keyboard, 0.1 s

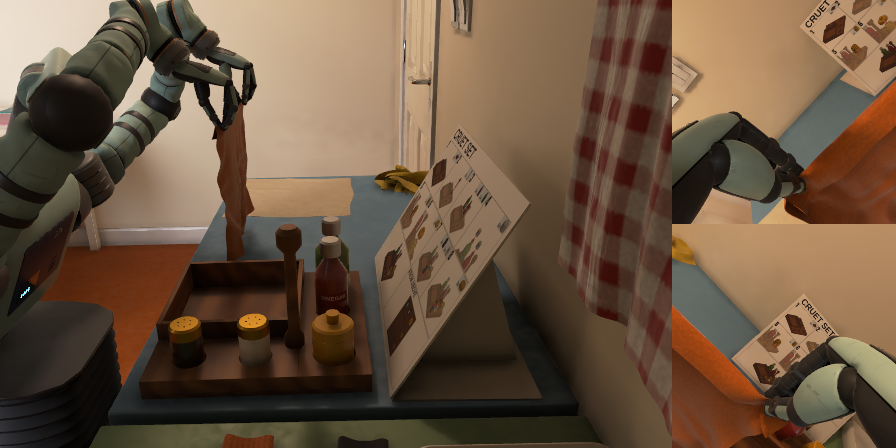R -198 198 973, 13 99 0, 99 -13 1, 0, tips 12 33 105, 18 42 105, 4 41 105. L -199 199 1214, 13 99 0, -99 13 0, 0, tips 13 -32 105, 18 -41 105, 4 -40 105. Base. Camera 482, -1 37 93, 100 2 0

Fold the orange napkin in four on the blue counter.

R> d3 f10 s2 L> d4 f10 s1
